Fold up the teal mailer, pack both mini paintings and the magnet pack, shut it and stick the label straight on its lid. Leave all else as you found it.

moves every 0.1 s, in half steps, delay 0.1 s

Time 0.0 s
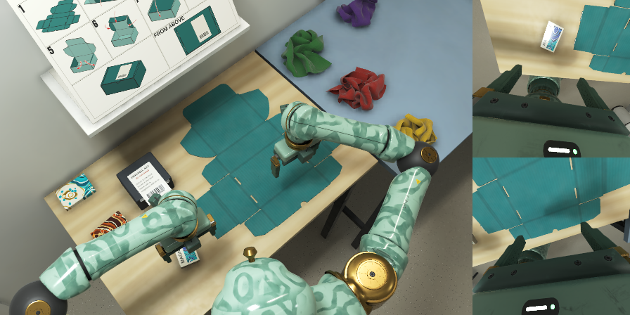C563 R529778383501600500584500555110e597741366 L464766325500600500584500554110e408703279

hold
R499494498 L501494498
R501482498e503476495 L501482498e510472491
R501466498e504456491 L501466498e516450483
R503452495502500501500e503444489 L503452495502500501500e518442481
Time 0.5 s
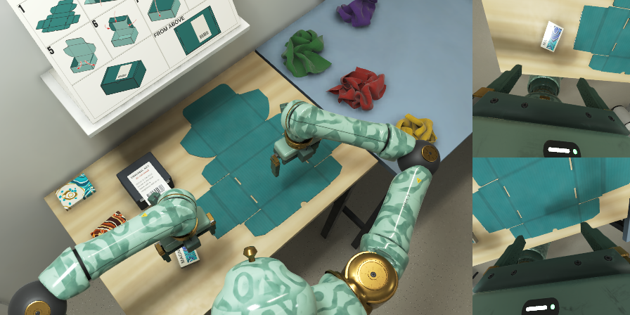C563 R529776383501600500584500555110e598739366 L464764325500600500584500554110e409700279

R501446496e501442489 L501446496e518444481
R500450500e500448492 L500452500e514450484
R500458500e500454492 L500458500e513456488
R500464500e500458492 L500464500e510460491
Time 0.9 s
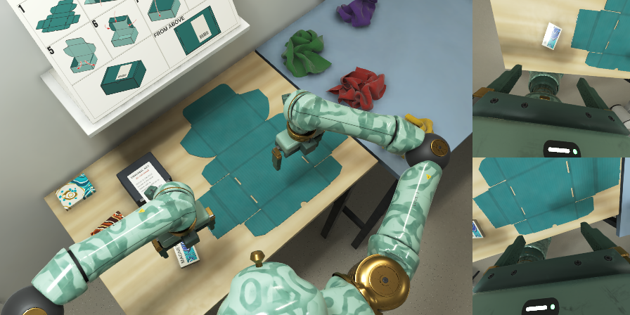C563 R529764383500600501584499555110e598725363 L464752324499600501585500553110e414686274

R499458498e500454492 L499460498e509458489
R499458498e500452492 L499460498e509458489
R500460500e500454492 L500460500e510460491
R500460500e500454492 L500460500e510460491
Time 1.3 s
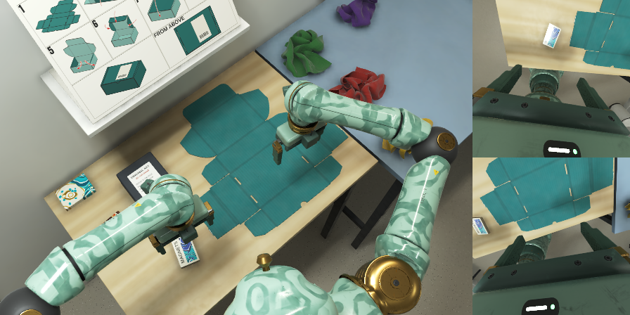C563 R529755383500600501584499555110e598715362 L464743324499600501584500553110e416677272

R502462499e500456492 L500462500e510460491
R500462500500500500500e498456492 L500462500e509462494
R500466500e498456492 L500466500e507464496
R500478500e498462494 L500476500499500498500e505470496
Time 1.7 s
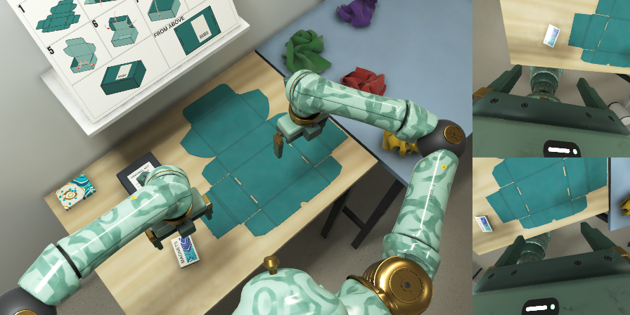C563 R529748383500600501584499555110e597707360 L464736325499600501584500553110e417671271

R500490500e501478496
R498498501498500501500 L498500501
L498500501
hold
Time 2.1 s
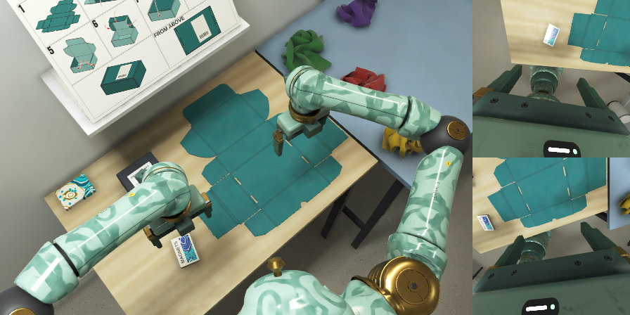C563 R529747383500600499584500555110e597702360 L464735325500600500584500554110e418667270

R501496498
hold
B501496501
B503488502
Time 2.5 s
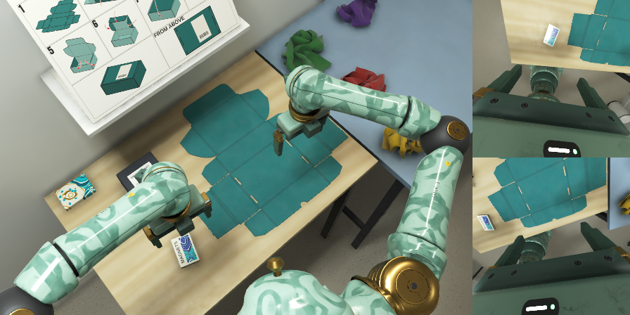C563 R529746383500600500584500555110e597702360 L464734325500600501584499554110e418667270

B505479504
R505500503500500500500 B506471505
B508462506
B510455508
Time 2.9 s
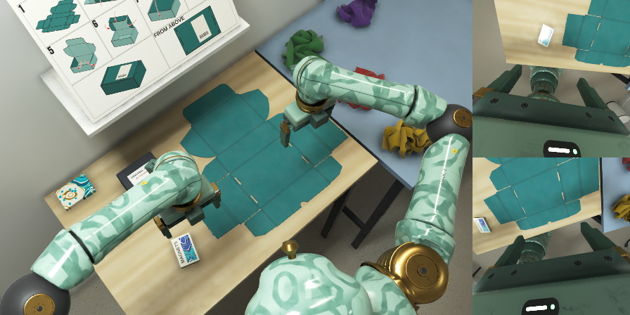C563 R536746392501600500583499556110e604702370 L471734333500600501584499555110e426667278

B512449509
B513445510
B514441510
B515438511
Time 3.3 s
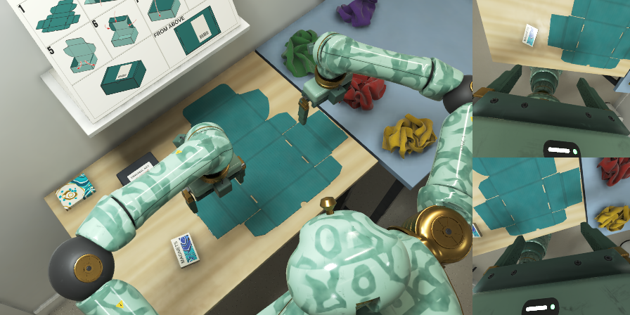C563 R548746410501600500581500558110e617702389 L485734349500600501582499557110e442667292

B515438511
B514439511
B514440510
B513443510
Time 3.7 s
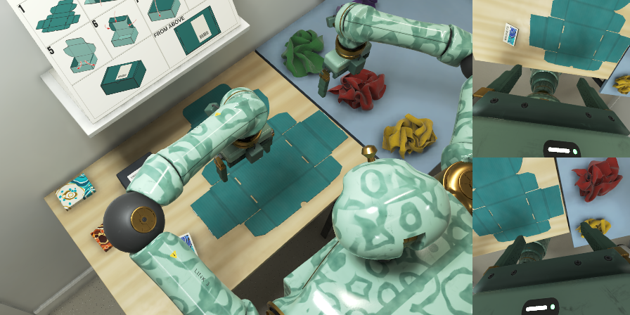C563 R561746430501600500579500561110e631702412 L501734367500600501580500560110e459667309

B512447509
B511453508
B509460507
L497498497500500500500 B507467506
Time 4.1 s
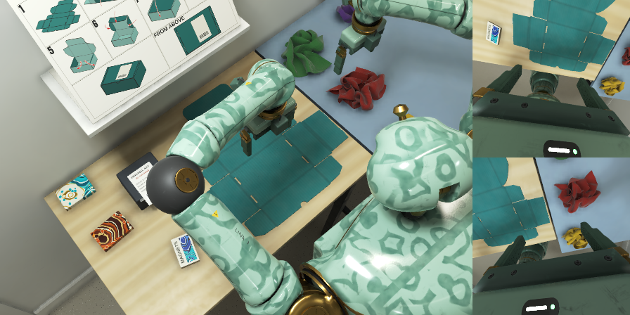C563 R572747446500600500578500563110e641702430 L513734382500600500579500562110e472667323

B506476505
B504485503
hold
hold
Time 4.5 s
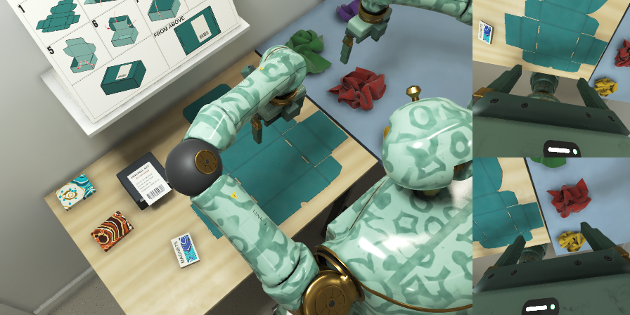C563 R575747452500600500577500564110e645702436 L517734387500600500578500563110e477667327

hold
L501500498
hold
hold
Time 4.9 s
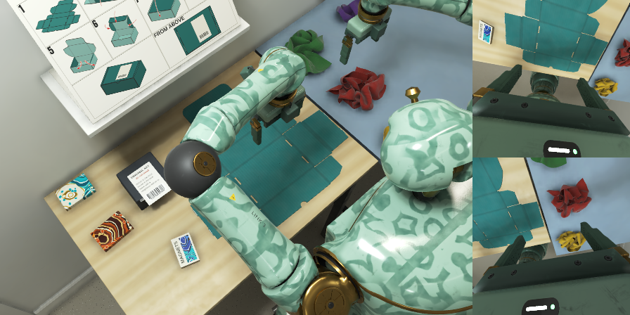C563 R575746452500600500577500564110e645702436 L516735387500600500578500563110e477667327

hold
hold
R489528459500502500481 L495544514510528499500
R476558420500504500461 L490590530522556498495
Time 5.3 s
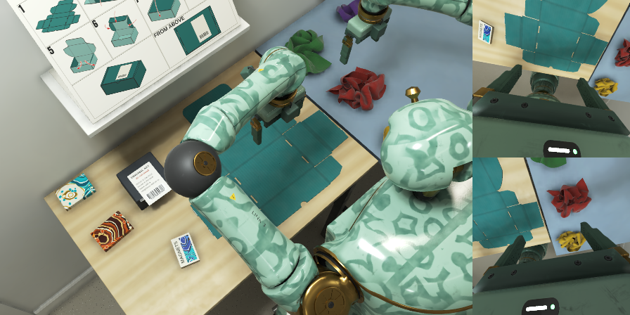C563 R574748449500600500577500563105e645703436 L516738388500600503583498556110e475670328

R467570403499506498500 L485610535526568495500
R467568403499506498478 L485606535526570497500
R471570400498504501500 L487608537528570496500
R473568402498504501481 L487606537528570496496
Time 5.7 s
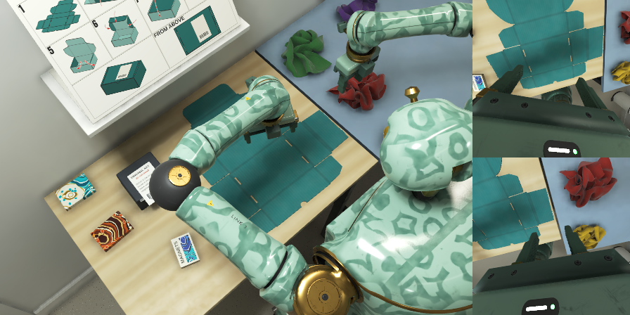C563 R567764428501600500580499560052e639708438 L513761396509598520599490508105e464694329

R471568402498506501500 L487608535528570496500
R469570401498506501481 L485610535528570496500
R469570403498504501500 L485608537528568496500
R471568402498504501486 L485608537529568498500
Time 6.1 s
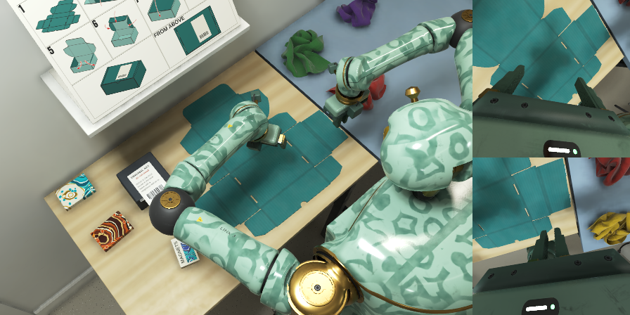C563 R561779407502600499582499557014e625715439 L510784404524592529589490456101e462720326

R471568402498506501500 L485608537529568498500
R471568402e415560484 L486602533526564497500
R469568403498504501500e414566474 L491564519518540497500
R471570402498506501500e414566466 L498524507508514500500
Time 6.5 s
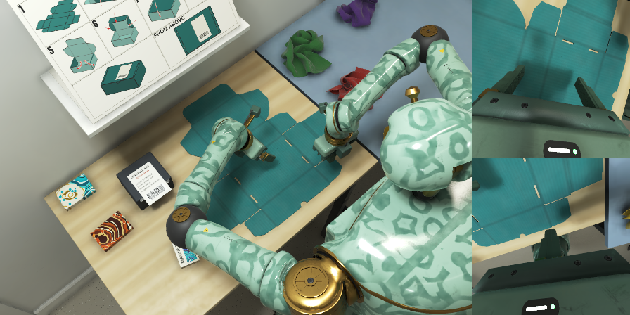C563 R555794386502600498584499555000e607727436 L507803411539587530563499422101e467738326

R471570402500506500500e416566457
R473564410500504500500
R482540443
hold
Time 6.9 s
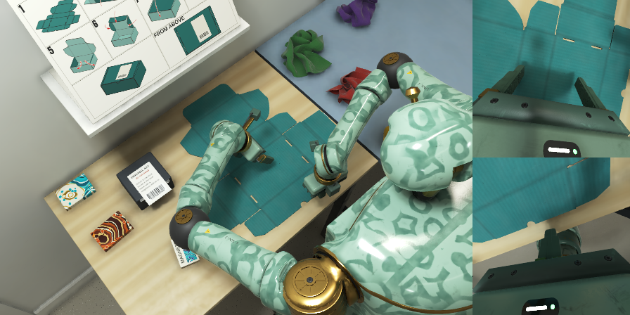C563 R551806369503600498585499552000e593737429 L507804411539587531562500422101e467738326

hold
hold
hold
hold
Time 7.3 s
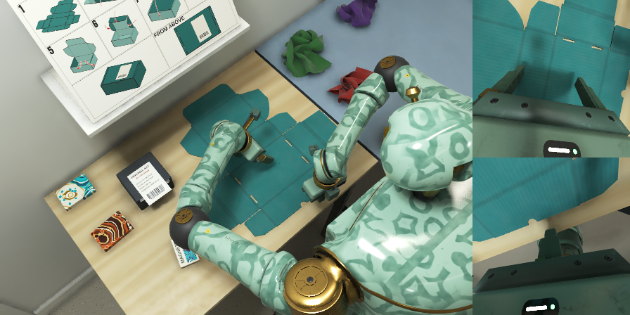C563 R550806368502600498585500552000e592739427 L507804411539587531562500422101e467738326

L498528501
R500504500 L498552501
R500526500 L500548500
R499548498 L500526500
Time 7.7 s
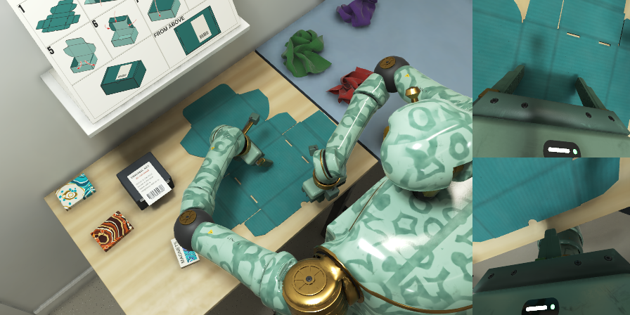C563 R550809368502600498585499552000e592741427 L507812411539587531562500422101e470743326

R500546500 L500518500
R499532504 L501522498
R488518518 L501524498
R477510529
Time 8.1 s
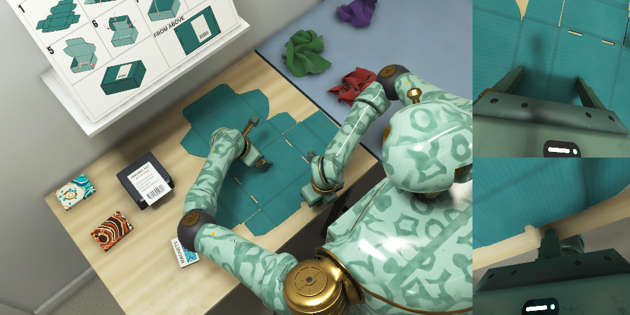C563 R550815368502600497585500552000e593745425 L507812411540586532563501422101e471743326

R475510532
R484510523
hold
hold
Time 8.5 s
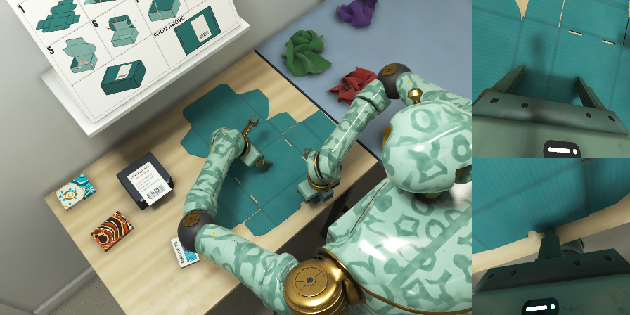C563 R548815370503600496585500552000e594744426 L507812411540586532563501422101e471744326

R492506515488502526500 L501526496
R492500517475498546500 L500528492
R497496519481470538500
R497494519497444518500 L502528491
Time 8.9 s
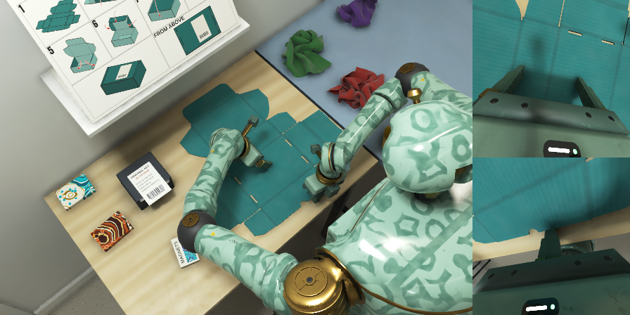C563 R548814371482597481578525558000e610747429 L507812411540586533563501422101e470744326

R492484517509452510500
R488470518516474512500
R485464523520482513500
R481462528520480511500
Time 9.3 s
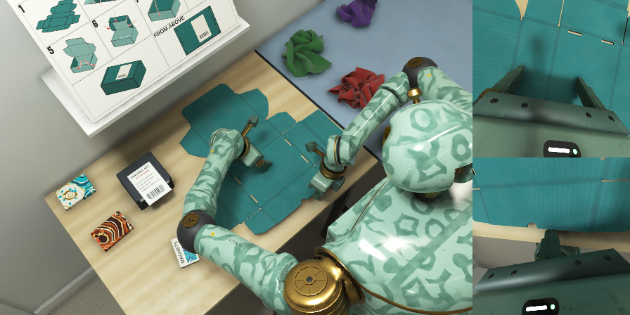C563 R548810372481597482560526576000e611744430 L507812411540586533563501422101e470744326

R476462534519480501500
R469464539518484489500
R458470543516486483500
R451480542514482484500
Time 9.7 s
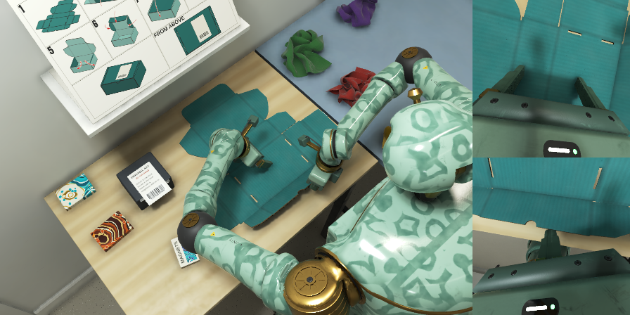C563 R544802377489599491548513587000e601734433 L507812411540586533563501422101e470744326

R452494552513474488500
R462504558510466491500
R478514562508460492500
R490520561509454494500
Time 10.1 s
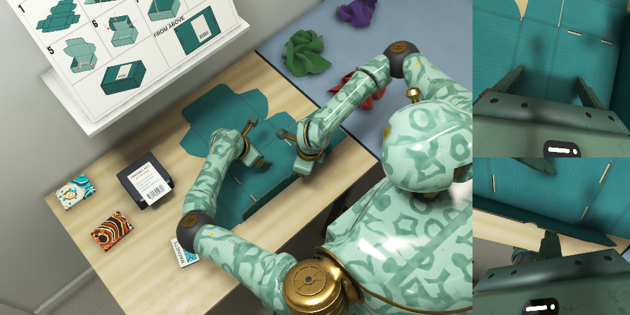C563 R537802388498600497527503596000e595731432 L507812411540585533563501422101e470744326

R504518551507450496500
R518510536504450499500
R543496519499450504500
R566486505496448509500
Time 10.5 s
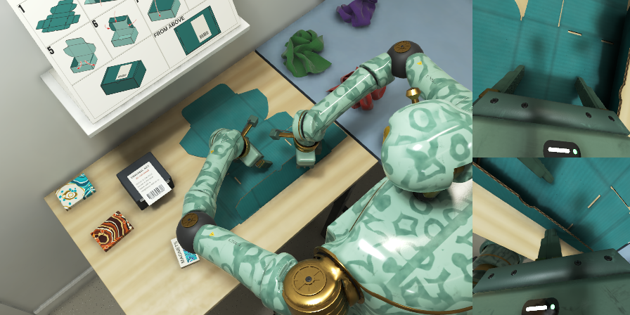C563 R541804395499600499491501600000e601731434 L507812411540585533563501422101e470744326

R584496496494446514500
R592510496494444516500
R582518503496450516500
R561518517497456513500
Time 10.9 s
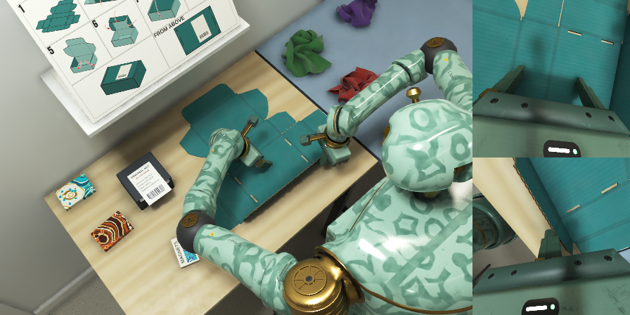C563 R558804395489599492453502588000e625733436 L507812411540586533563501422101e470744326

R526508541498464507500
R493494558501474504500
R466488559
R451488542500496500500
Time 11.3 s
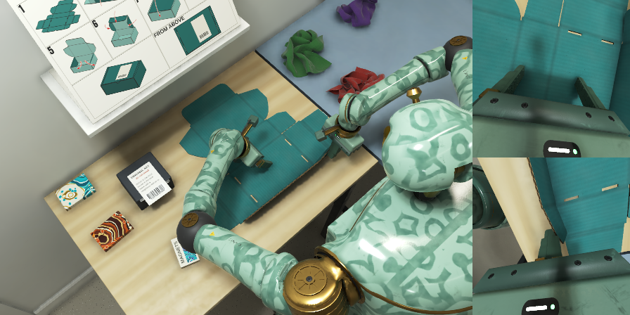C563 R559805404486598489437500578000e632731436 L507812411540586533563501422101e470744326

R437490521
R430492501
R435496481
R443500466
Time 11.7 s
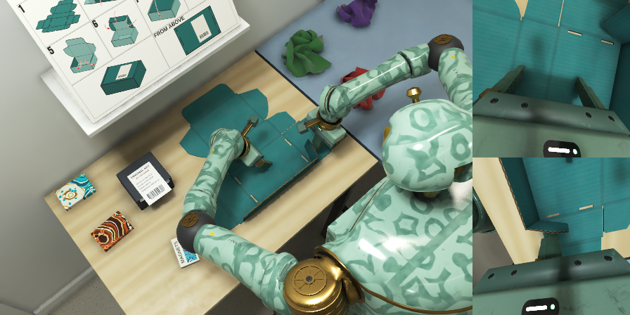C563 R546803405487599489436500577000e619731437 L507812411540586533563501422101e470744326

R458508451
R471514448
R486516448
R496516455
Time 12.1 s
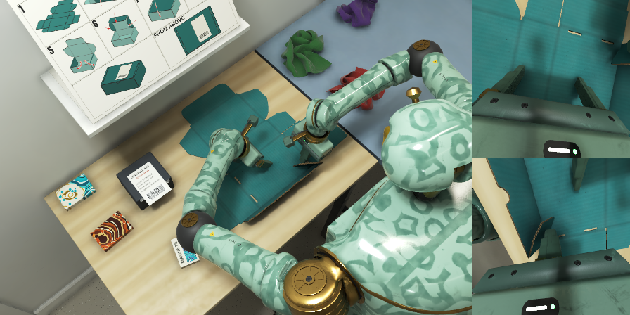C563 R539805395487599489436500577000e609735434 L507812411540586533563501422101e470744326

R501508473
R504496493
R511470516
R518446535
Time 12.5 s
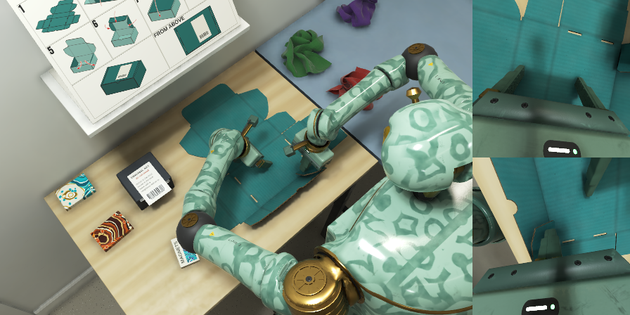C563 R541804393486599489437499577000e609734435 L507812411540585533563501422101e470744326

R529434544
R532438549501498498500
R524458579504494493500
R508482612509490489500
